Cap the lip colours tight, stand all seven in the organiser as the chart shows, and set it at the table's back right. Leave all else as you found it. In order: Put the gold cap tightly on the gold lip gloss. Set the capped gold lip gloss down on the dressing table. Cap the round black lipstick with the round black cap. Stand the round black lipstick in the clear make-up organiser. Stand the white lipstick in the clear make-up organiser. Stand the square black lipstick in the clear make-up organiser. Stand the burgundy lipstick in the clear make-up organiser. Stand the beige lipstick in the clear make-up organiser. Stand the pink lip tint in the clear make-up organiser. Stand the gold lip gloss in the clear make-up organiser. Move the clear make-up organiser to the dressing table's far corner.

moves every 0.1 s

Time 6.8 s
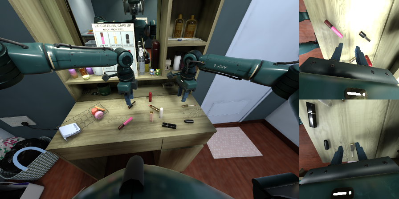C542 R546594358500600500479500598038e600536305 L477588347500600499517501599038e421521300 E493541

R525516506500516500500 L554518525501531500500e558523516
R515516504500510500500 L552518524501530499500e559525511
R507515502500505500500 L546519521501527500500e558526505
R502509501 L529520514501517500500e540521501
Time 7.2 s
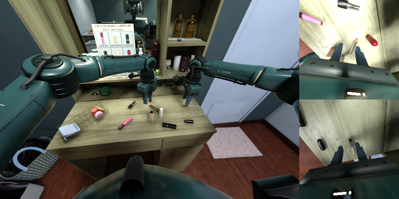C542 R553600360500600500495500600038e602539304 L497595356500600499553501585038e446532305 E493541

R501503500 L513518507501507500500
L502511504
L500504502501501500500
hold
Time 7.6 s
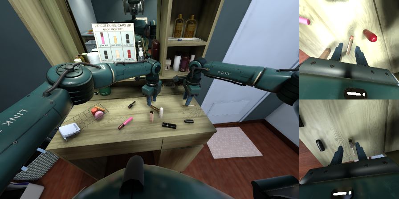C542 R554601360500600500496500600038e603539303 L502601358500600500562500579038e451536305 E493541

hold
L499500500
hold
hold
